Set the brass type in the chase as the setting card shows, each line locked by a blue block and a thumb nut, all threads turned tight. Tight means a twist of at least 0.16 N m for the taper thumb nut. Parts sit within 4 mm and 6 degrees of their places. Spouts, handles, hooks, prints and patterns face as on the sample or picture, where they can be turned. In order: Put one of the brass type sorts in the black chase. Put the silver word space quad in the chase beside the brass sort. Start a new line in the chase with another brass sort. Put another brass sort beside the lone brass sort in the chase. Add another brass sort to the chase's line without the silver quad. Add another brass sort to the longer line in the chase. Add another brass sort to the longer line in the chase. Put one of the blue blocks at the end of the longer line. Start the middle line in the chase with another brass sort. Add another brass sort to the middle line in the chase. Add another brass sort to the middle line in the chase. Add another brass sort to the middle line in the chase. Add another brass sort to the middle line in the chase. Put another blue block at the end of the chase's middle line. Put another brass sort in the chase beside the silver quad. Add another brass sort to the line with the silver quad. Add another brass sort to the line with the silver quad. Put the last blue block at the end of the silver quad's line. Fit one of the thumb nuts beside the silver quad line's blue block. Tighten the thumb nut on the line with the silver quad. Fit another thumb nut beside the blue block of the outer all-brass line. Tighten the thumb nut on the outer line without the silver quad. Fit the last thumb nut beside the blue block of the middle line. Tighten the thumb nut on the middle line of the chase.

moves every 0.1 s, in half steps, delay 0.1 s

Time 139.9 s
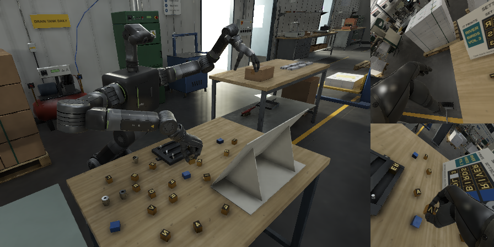C525 R500628444500600500587500550010t515530624i515566625m507545563r490543556l478542551e406562412 L582561555500600500413500549096t515512623i521394624m504394625r487393622l472396602e533563620

R493498572500416500500e560510505
R493498572502418500500e564512507
R493498570502418500500e570512511
R493500568500418500500e578510517
R493496568500418498500e586506526
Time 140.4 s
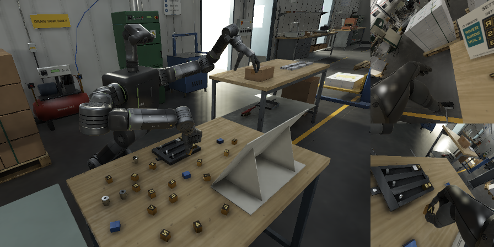C525 R498628463500600500527500596010t515530624i515566625m507545563r490543556l478542551e422566413 L582561555500600500413500549096t515512623i521394624m504394625r487393622l472396602e533563620

R493498570500420500500e583506530
R493498570500420500500e587504538
R493500566500424500500e587506544
R493510554500436500500e573510541
R493522542500448500500e559514537
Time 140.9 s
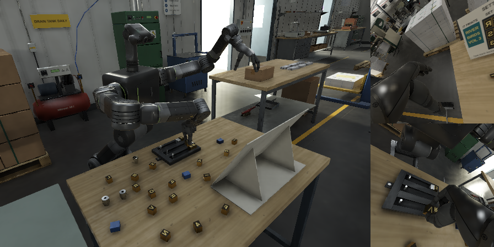C525 R497628481500600500456500590010t515530624i515566625m507545563r490543556l478542551e444567422 L582561555500600500413500549096t515512623i521394624m504394625r487393622l472396602e533563620

R496526526500468500500
R496524514502482500500
R496514504 L496498498
R498504500
hold
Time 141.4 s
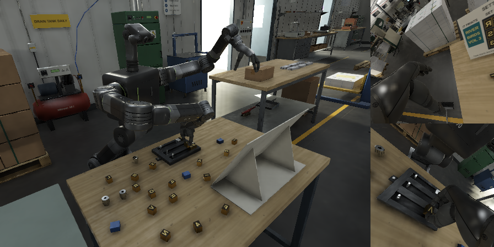C525 R497634486500600501437499578010t515530624i515566625m507545563r490543556l478542551e453571427 L582561555500600500413500549096t515512623i521394624m504394625r487393622l472396602e533563620

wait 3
R496498498
hold
R496498498
hold
hold
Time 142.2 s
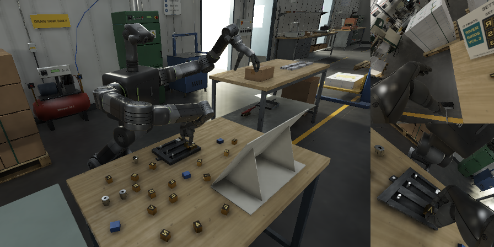C525 R497634486500600500438500578010t515530624i515566625m507545563r490543556l478542551e453571427 L582561555500600500413500549096t515512623i521394624m504394625r487393622l472396602e533563620

R498502498500496500500
R498506498500494500500
R498516500
R498522500500498500500
R498522500
R500518502
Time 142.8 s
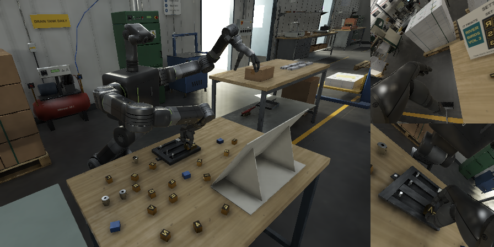C525 R497638486499600500435499576010t515530624i515566625m507545563r490543556l478542551e454573428 L582561555500600500413500549096t515512623i521394624m504394625r487393622l472396602e533563620

R500514502
R498510500
hold
hold
hold
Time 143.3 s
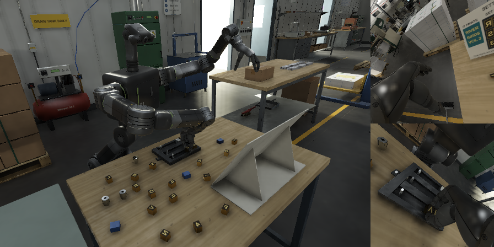C525 R497642486499600500435499576010t515530624i515566625m507545563r490543556l478542551e455576428 L582561555500600500413500549096t515512623i521394624m504394625r487393622l472396602e533563620

Rt500507498i501492498
R498496500t500501500i500499500
Rt500499500i500501500
Rt500499500i500502500
Rt500498500i500502500
R498496500t500498500i500502500e500490500
R498484500t500492500i500507500m500499504r500498504l500498503
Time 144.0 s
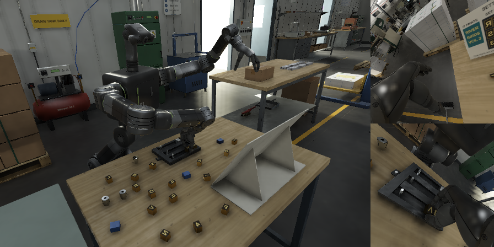C525 R497641486499600500435499576014t515527625i515568626m507545563r490543556l478542551e455575428 L582561555500600500413500549096t515512623i521394624m504394625r487393622l472396602e533563620

R500472500500502500500i500505500m500500506r500499503
R514460504500512498500m500500506r500498507l501498506
R532454509500524498500m499500506r500500504l501500504
R558466517500542500500m499499505r500500504l501500502
R584482524500558500500r500500502l500500502e526488522
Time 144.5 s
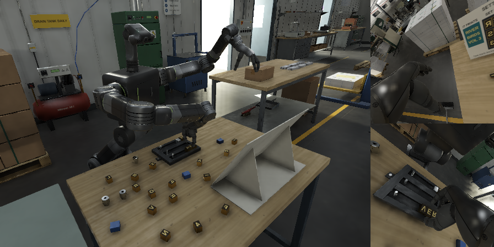C525 R501634487500600500442500582024t515520625i515574626m507544570r490541562l479540556e455571429 L582561555500600500413500549096t515512623i521394624m504394625r487393622l472396602e533563620

R603494532500572500500m500500502r500500502
R617496534498582500500l500500502
R619498536498586498500r500499501e537492539
R619498534500584498500r500499501e541484547
R617498534500584498500r500499501l501499501e541482553
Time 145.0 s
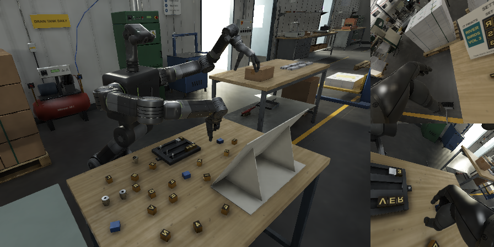C525 R529631496499600499505501600024t515520625i515574626m506543574r490541565l478540559e464569437 L582561555500600500413500549096t515512623i521394624m504394625r487393622l472396602e533563620

R613500534498582498500e543478563
R597508530498570496500e541480565
R578516521500556496500e535490559
R550524513500538496500
R526526506498520498500
